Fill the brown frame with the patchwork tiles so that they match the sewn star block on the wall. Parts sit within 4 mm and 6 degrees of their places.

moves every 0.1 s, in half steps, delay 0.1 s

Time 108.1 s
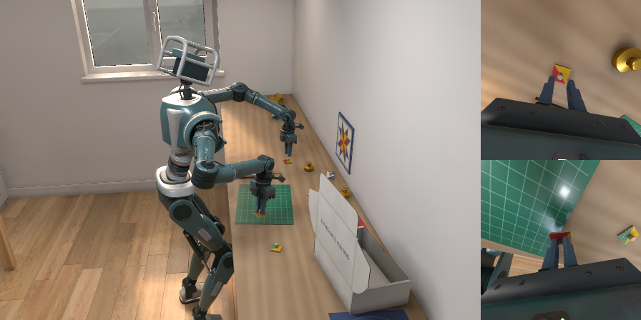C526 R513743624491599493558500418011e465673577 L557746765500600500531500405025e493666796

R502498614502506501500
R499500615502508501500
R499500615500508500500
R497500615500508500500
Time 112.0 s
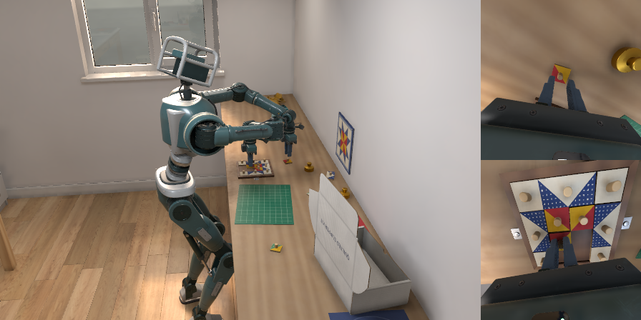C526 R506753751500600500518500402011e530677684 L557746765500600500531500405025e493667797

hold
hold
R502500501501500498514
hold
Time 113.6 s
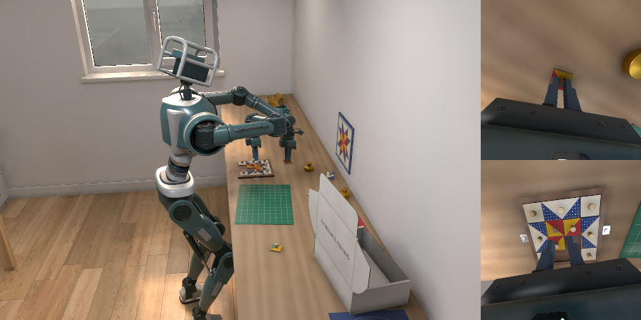C526 R515742747506600501517500401025e533670679 L556754766500600499531499405011e493671796

R600492449501504487500
R600490449501506487500
R599492448501506489500 L500494500
R601494444502506488500 L500484500
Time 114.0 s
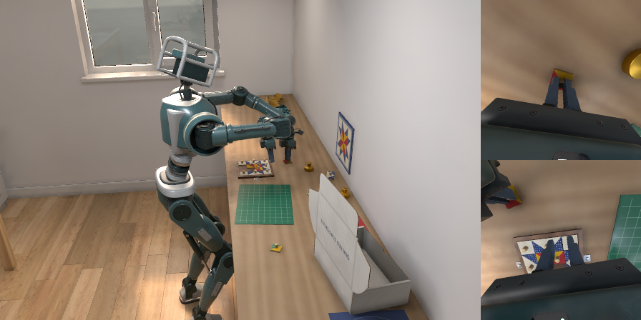C526 R535740736515599502513500401025e536667665 L556754766500600499531499405010e493671796

R602496443502506485500e502484444 L498466499
R600498446501508482500 L495448497
R601500452501506482500 L475446488500502500500
R604504458501504482500 L444462473499506502500
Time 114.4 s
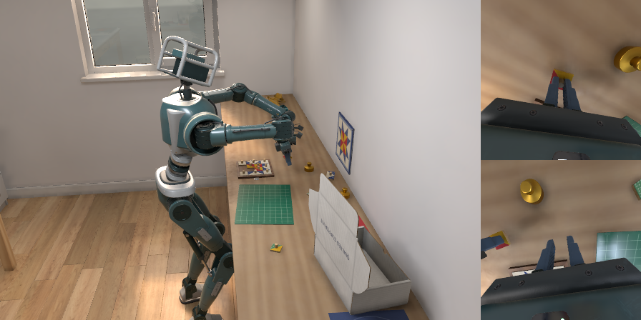C526 R556739725525597503509500400025e536664653 L555746765501600500531499405010e492667797

R607506469501504482500 L419482461499510502500
R609508482502504485500 L406494456500510500500
R614510494502502488500 L400498453500510500500e481464521
R613512504500502491500 L400500450499512502500
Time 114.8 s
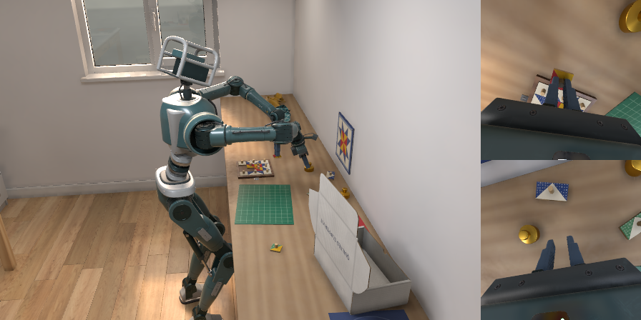C526 R579741719536593503506500400025e536666649 L539743757501600500525499403010e488660804

R602512510499502493500 L400500450499512502500
R591516515 L397502451499510502500
R567518513500500496500 L407504457499510502500
R539520508 L417510460499510502500
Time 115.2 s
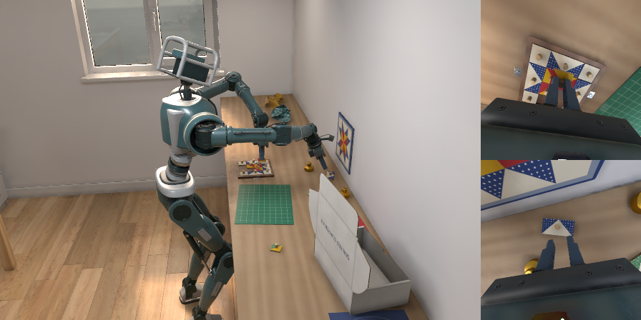C526 R599743720540592502505500400025e536672659 L518743747501600499517499402010e485654806

R518516505 L437514469500508500500
L461516480
L481512489
hold
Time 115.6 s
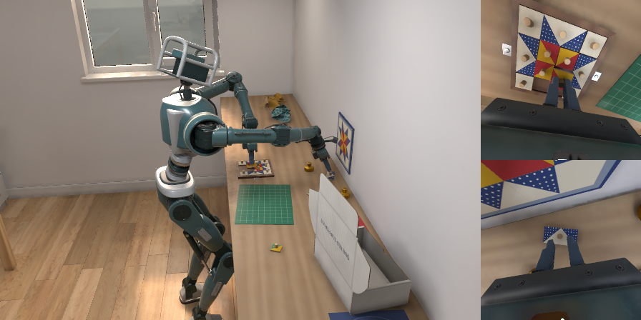C526 R603746721541591502505500400025e536675664 L507746742501600500513499401010e486654805

L498502499
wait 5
L499508502500502500500
L499516502
L497522501500504500500
